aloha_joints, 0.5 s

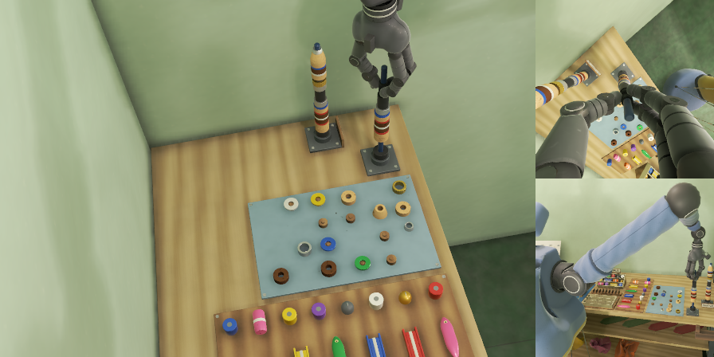R joints -2 127 -14 106 -67 32 -35, 517 -735 249, -5 0 -100, -80 60 4, 6, tips 0 -15 177, 15 12 178, -15 14 178. Torso joints 569. Base. Camera 696 201 1220, 5 -60 -80, -99 6 -11
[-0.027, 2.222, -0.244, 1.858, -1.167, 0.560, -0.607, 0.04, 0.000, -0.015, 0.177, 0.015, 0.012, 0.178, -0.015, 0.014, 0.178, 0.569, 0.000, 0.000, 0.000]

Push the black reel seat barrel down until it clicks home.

[-0.033, 2.210, -0.247, 1.862, -1.159, 0.544, -0.601, 0.00, 0.000, 0.012, 0.163, 0.015, -0.006, 0.169, -0.015, -0.006, 0.168, 0.569, 0.000, 0.000, 0.000]
